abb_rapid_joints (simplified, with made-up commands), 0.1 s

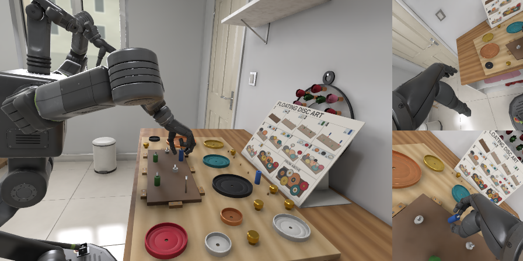R joints 126 48 -121 127 59 -70 97, 476 -189 68, 5 2 -100, 98 -18 5, 29, tips 15 24 124, 24 68 125, 6 69 126, -10 41 64, -22 40 58. L joints 148 65 -73 124 -67 110 -115, 280 249 348, 0 0 -100, -100 0 0, 96, tips 15 12 123, 21 -106 124, 4 -106 125, -13 -107 122, -28 -104 102. Torso joints 219. Base. Camera 158 -883 372, 46 84 -27, 89 -46 7
T_ROB_R: MoveAbsJ [125.7,48.2,-121.3,126.6,58.6,-69.9,96.6], v10, fine, tool0;
T_ROB_R: g_MoveTo 29.3;
T_ROB_R: Set_thumb [14.7,24.5,124.1];
T_ROB_R: Set_index [24.1,68.4,125.2];
T_ROB_R: Set_middle [5.8,69.2,125.7];
T_ROB_R: Set_ring [-9.9,40.8,63.9];
T_ROB_R: Set_little [-21.9,39.9,57.6];
T_ROB_L: MoveAbsJ [148.1,64.6,-72.9,124.4,-66.6,110.4,-114.8], v10, fine, tool0;
T_ROB_L: g_MoveTo 96.0;
T_ROB_L: Set_thumb [15.1,12.0,123.1];
T_ROB_L: Set_index [21.1,-105.7,124.2];
T_ROB_L: Set_middle [4.0,-106.2,125.3];
T_ROB_L: Set_ring [-12.5,-106.9,121.5];
T_ROB_L: Set_little [-28.1,-104.4,102.2];
Set_torso [218.8];
Set_base [0.0,0.0,0.0];

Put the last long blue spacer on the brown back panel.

T_ROB_R: MoveAbsJ [126.9,48.6,-120.5,126.6,60.3,-70.4,95.4], v50, fine, tool0;
T_ROB_R: g_MoveTo 29.7;
T_ROB_R: Set_thumb [14.8,24.8,124.1];
T_ROB_R: Set_index [24.1,68.9,125.1];
T_ROB_R: Set_middle [5.7,69.4,125.7];
T_ROB_R: Set_ring [-9.9,40.6,65.7];
T_ROB_R: Set_little [-21.7,40.0,57.8];
